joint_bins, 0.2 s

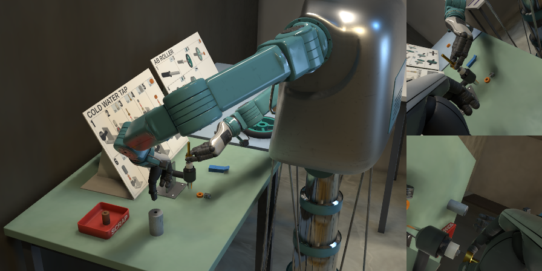R joints 33 16 -84 96 -20 -21 -18, 368 134 134, 84 36 -41, -38 92 3, 6, tips 16 31 124, 16 61 125, 6 45 63. L joints 71 69 -105 94 125 -44 -86, 360 319 124, 0 0 -100, -8 100 0, 51, tips 15 -14 124, 21 -80 125, 4 -80 125. Torso joints 479. Base. Camera -300 1354 886, 41 -80 -44, -89 -45 -1

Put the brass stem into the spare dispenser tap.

127 127 128 127 127 129 128 0 128 128 128 128 128 128 128 128 128 127 127 128 127 129 128 127 137 128 128 128 128 128 128 128 128 128 128 128 128 128
